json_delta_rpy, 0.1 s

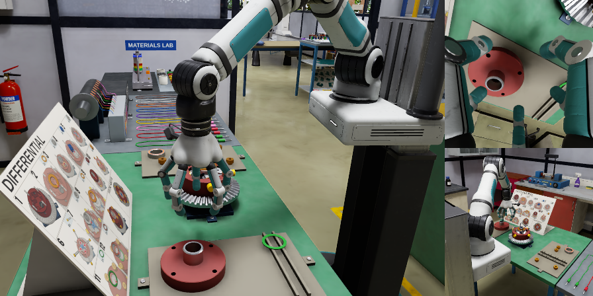R 557 402 127, -1 -1 -100, -95 30 0, 100, tips 0 -62 147, 51 -17 147, 32 44 147, -33 45 147, -53 -17 147. Base. Camera 565 1079 513, -8 -92 -37, -100 8 2

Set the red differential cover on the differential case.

{"arm": {"position": {"x": 2.2, "y": 17.9, "z": -8.5}, "grip": 0.52, "thumb": {"thumb_x": 0.0, "thumb_y": 2.4, "thumb_z": 0.3}, "index": {"index_x": -3.2, "index_y": 0.8, "index_z": 0.0}, "middle": {"middle_x": -1.9, "middle_y": -2.5, "middle_z": 0.3}, "ring": {"ring_x": 1.6, "ring_y": -2.4, "ring_z": 0.3}, "little": {"little_x": 2.9, "little_y": 1.0, "little_z": 0.3}}}
